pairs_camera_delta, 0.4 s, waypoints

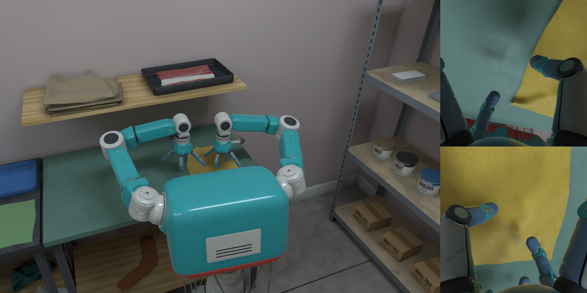R 12 75 1696, -1 84 55, -54 46 -70, 52, tips 0 -33 123, 96 0 108, 0 33 123, -93 0 111. L -162 82 1675, 0 83 55, 13 -55 83, 55, tips 0 34 123, 96 0 108, 0 -35 123, -95 0 110. Base. Camera 1858, 0 -83 -55

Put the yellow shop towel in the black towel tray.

R: position x=+32 y=-14 z=+21 rotation rx=+0.2 ry=-22.5 rz=-14.6 grip=+2 thumb thumb_x=+0 thumb_y=-1 thumb_z=+0 index index_x=+0 index_y=+0 index_z=+0 middle middle_x=+0 middle_y=+1 middle_z=+0 ring ring_x=-3 ring_y=+0 ring_z=-3 | L: position x=+48 y=-2 z=+7 rotation rx=-0.1 ry=-6.8 rz=-4.7 grip=-1 thumb thumb_x=+0 thumb_y=+0 thumb_z=+0 index index_x=+0 index_y=+0 index_z=+0 middle middle_x=+0 middle_y=+0 middle_z=+0 ring ring_x=-2 ring_y=+0 ring_z=-1 | base forward=+0 left=+0 turn_left=+0.0
